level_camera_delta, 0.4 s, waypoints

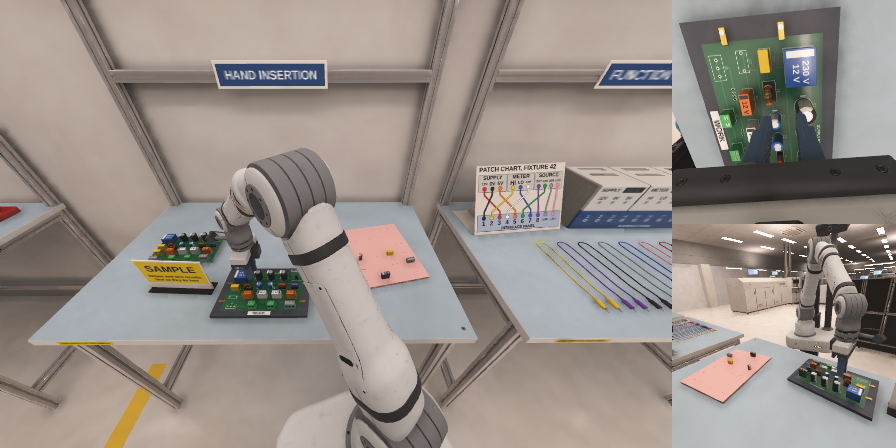R -277 574 485, -1 100 0, -1 0 100, 25. Base. Head -17 38. Camera 658, 0 61 79, 100 0 0

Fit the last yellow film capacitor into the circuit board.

R643498545500493499501 B500500500
